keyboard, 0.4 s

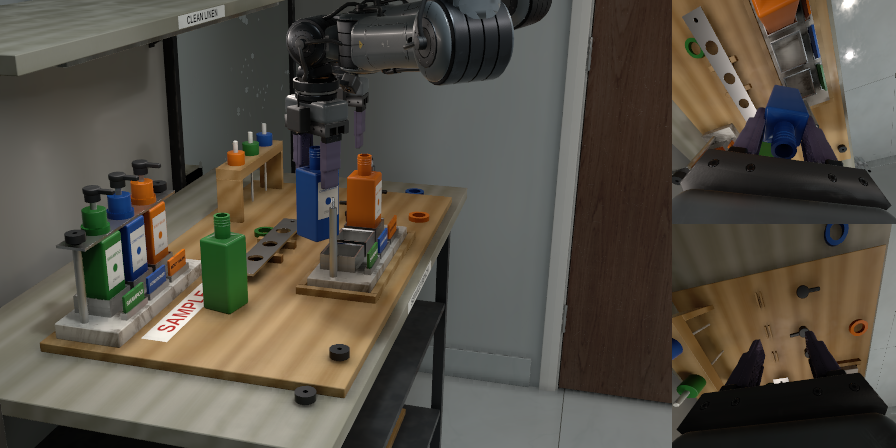R 11 433 1688, 0 100 0, 96 0 -29, 58. L -31 394 1309, 0 100 0, 67 0 -74, 49. Base. Camera 580, 0 34 94, 100 0 0

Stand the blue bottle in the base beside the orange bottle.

L> d51 f5 w53 q27 x6
